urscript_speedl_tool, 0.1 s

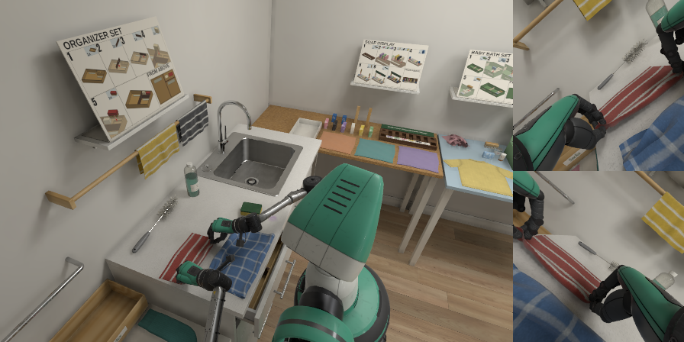R -178 997 859, -41 91 9, -88 -42 21, 0, tips 16 36 125, 24 46 124, 8 48 126, -10 43 56, -22 42 51. L -254 992 671, -36 91 21, 78 42 -46, 0, tips 17 -43 123, 24 -56 125, 6 -56 124, -10 -43 56, -22 -42 51. Base. Camera 1164, 1 59 81, 100 -1 0

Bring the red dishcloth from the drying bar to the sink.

speedl(in_tool([0.002, -0.010, 0.005, 0.00, 0.00, 0.00]), a=5) # right
rq_move(255) # right
set_thumb([0.000, 0.000, 0.000]) # right
set_index([0.000, 0.000, 0.000]) # right
set_middle([0.000, 0.000, 0.000]) # right
set_ring([0.000, 0.000, 0.000]) # right
set_little([0.000, 0.000, 0.000]) # right
speedl(in_tool([0.001, 0.013, -0.003, 0.00, 0.00, 0.00]), a=5) # left
rq_move(254) # left
set_thumb([0.000, 0.000, 0.000]) # left
set_index([0.000, 0.000, 0.000]) # left
set_middle([0.000, 0.000, 0.000]) # left
set_ring([0.000, 0.000, 0.000]) # left
set_little([0.000, 0.000, 0.000]) # left
set_base([0.000, 0.000, 0.00])
